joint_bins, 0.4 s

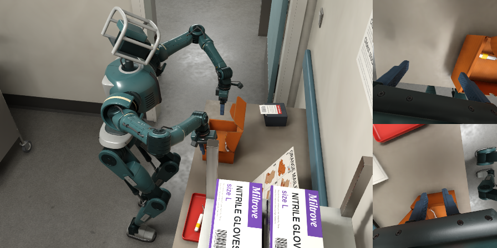R joints 110 42 -118 120 -95 68 -11, 423 -159 132, 19 0 -98, -98 4 -19, 32. L joints 103 51 -117 106 -83 67 -128, 446 226 96, 0 -10 -99, 2 -99 10, 110. Torso joints 366. Base. Camera 606 -1357 1410, -17 72 -67, 98 20 -3

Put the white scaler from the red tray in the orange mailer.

138 178 113 118 141 133 71 75 128 128 128 128 128 128 128 255 128 128 128 128
